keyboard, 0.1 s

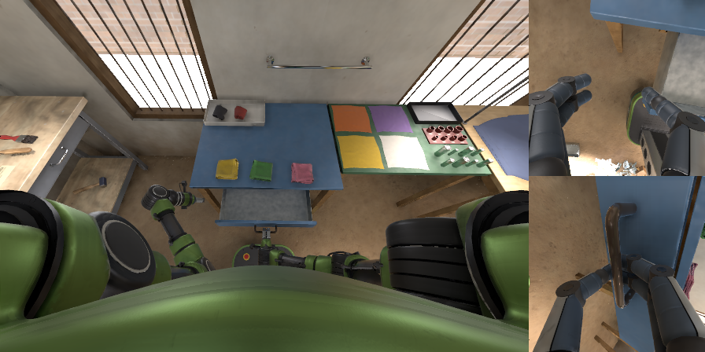R 12 1033 173, 1 57 82, 1 -82 57, 0, tips 0 -4 142, 12 1 143, -12 2 143. L -362 852 287, -10 96 25, 99 9 6, 65, tips 0 42 145, 12 -40 146, -12 -40 146. Base. Head 0 63. Camera 1705, 0 89 45, 100 0 0

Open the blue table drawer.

R> s5
